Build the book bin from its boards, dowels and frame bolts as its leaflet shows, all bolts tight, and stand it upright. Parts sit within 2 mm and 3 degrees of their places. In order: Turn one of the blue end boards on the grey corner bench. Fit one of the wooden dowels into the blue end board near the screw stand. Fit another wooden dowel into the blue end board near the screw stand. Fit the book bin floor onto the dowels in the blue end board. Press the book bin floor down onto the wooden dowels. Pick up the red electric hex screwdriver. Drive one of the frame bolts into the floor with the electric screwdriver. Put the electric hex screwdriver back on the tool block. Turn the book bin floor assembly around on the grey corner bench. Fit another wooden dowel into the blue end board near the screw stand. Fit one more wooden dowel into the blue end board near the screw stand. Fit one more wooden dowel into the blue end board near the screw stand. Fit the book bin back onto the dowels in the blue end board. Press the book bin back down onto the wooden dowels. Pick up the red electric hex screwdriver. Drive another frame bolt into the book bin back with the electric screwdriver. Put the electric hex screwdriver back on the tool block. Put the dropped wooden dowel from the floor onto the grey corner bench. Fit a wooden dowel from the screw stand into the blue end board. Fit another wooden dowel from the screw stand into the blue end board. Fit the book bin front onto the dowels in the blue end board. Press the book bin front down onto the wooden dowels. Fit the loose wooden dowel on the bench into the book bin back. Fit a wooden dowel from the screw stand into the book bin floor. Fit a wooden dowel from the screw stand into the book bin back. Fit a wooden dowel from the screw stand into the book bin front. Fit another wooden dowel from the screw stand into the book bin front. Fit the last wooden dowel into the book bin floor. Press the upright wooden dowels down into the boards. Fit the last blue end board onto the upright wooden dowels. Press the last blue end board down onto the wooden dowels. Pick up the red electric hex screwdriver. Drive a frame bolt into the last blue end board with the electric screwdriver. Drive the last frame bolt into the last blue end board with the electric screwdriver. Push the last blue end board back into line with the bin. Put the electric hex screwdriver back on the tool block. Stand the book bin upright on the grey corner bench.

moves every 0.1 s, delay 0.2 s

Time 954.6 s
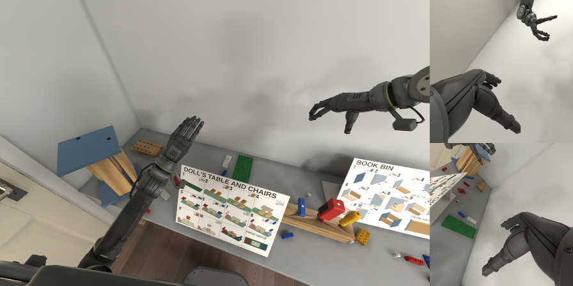C547 R585575340511597522420495560081t513489603i518586605m504590605r489590602l477585587e627549251 L484587343537506593456589512081t513511603i518411604m503410605r489410602l477415587e420624245

B501496527
B500498515
hold
hold
hold
